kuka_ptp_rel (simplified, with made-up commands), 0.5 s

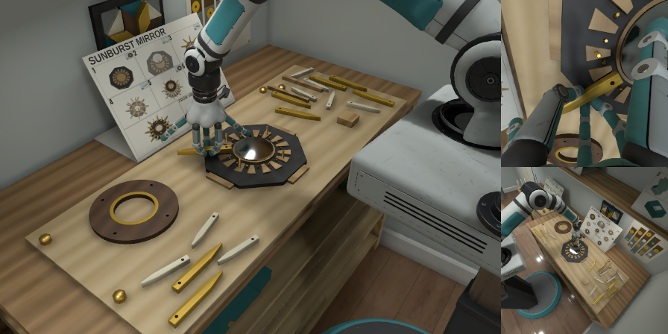R joints -8 58 85 1 36 -134, 652 87 51, 1 1 -100, -78 62 0, 19, tips 0 -15 148, 111 -36 131, 11 16 148, -10 16 149, -113 -37 129. Torso joints 788. Base. Camera -91 704 743, 54 -57 -62, -72 -69 1

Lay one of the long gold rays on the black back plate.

PTP_REL {A1 -0.01, A2 1.16, A3 -0.62, A4 0.01, A5 -0.53, A6 -0.01}
GRIP(4.3)
